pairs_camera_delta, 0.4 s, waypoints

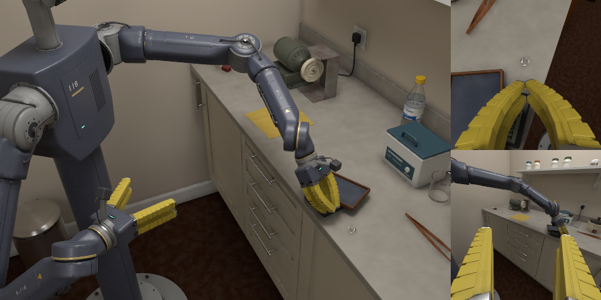R -175 106 1074, 54 -47 69, 84 32 -44, 110. L 305 173 1306, 44 89 12, -66 41 -63, 0. Camera 1854, -5 -80 -60

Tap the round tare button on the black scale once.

R: position x=+0 y=+0 z=+0 | L: position x=+0 y=-5 z=-3 rotation rx=+0.0 ry=-0.1 rz=+0.1 grip=+1
